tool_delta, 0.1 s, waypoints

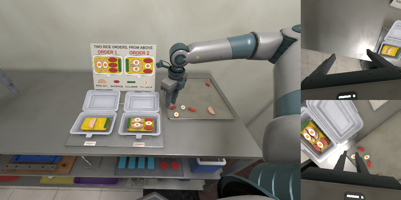R 106 442 432, -1 100 0, 73 0 69, 34. L -595 294 337, 0 100 0, 95 0 33, 128. Base. Head -19 44. Camera 1347, 0 69 72, 100 0 0

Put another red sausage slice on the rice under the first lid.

R450582521500499478500 L500500500500500500500 B500500500 E503500
